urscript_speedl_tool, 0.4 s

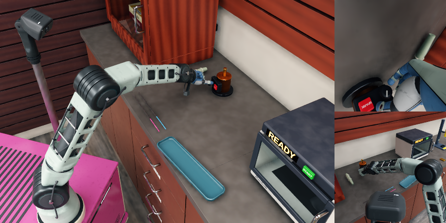R 180 906 1204, 94 31 14, -30 56 77, 23, tips 13 15 104, 13 64 105, 5 36 63, -8 34 56, -18 33 50. Camera 1856, -1 67 74, 100 1 0

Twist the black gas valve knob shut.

speedl(in_tool([0.001, 0.001, 0.001, 0.00, 0.00, 0.00]), a=5)
rq_move(213)
set_thumb([0.000, 0.016, -0.003])
set_index([0.000, -0.017, -0.001])
set_middle([0.000, -0.001, -0.004])
set_ring([0.000, 0.000, -0.003])
set_little([-0.001, 0.000, 0.001])
